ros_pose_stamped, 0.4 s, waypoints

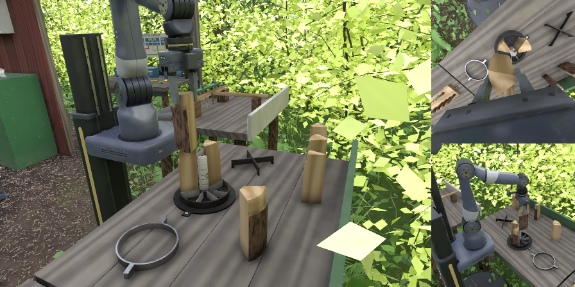R 373 -143 330, 0 0 -100, 30 95 0, 51. Base. Camera 808 -784 497, -44 82 -37, 89 46 -4
pose: {position: {x: 0.3735, y: -0.1433, z: 0.3303}, orientation: {x: 0.152, y: 0.988, z: 0.000, w: 0.001}}
gripper: {position: 0.0513}
base: {forward: 0.0000, left: 0.0000, turn_left: 0.000}

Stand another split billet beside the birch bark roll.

pose: {position: {x: 0.3730, y: -0.1402, z: 0.2181}, orientation: {x: 0.151, y: 0.988, z: -0.003, w: -0.002}}
gripper: {position: 0.0402}
base: {forward: 0.0001, left: 0.0000, turn_left: 0.000}
